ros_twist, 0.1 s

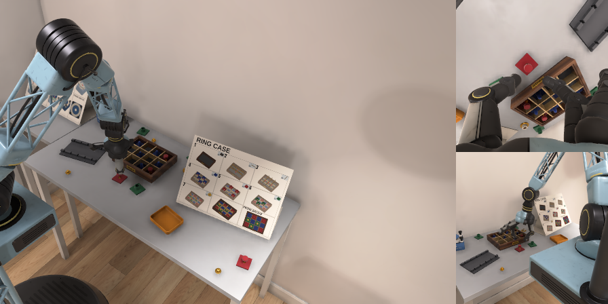R 549 -1 892, 13 15 -98, 64 75 20, 43, tips 0 -34 176, 30 124 157, 0 32 178, -30 124 157. Camera -210 -905 1987, 67 35 -65, 54 -83 11

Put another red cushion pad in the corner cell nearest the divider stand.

twist: {linear: {x: -0.012, y: 0.004, z: -0.047}, angular: {x: 0.00, y: -0.03, z: 0.03}}
gripper: {position: 0.043}
thumb: {thumb_x: 0.000, thumb_y: 0.000, thumb_z: 0.000}
index: {index_x: 0.000, index_y: 0.000, index_z: 0.000}
middle: {middle_x: 0.000, middle_y: 0.000, middle_z: 0.000}
ring: {ring_x: 0.000, ring_y: 0.000, ring_z: 0.000}
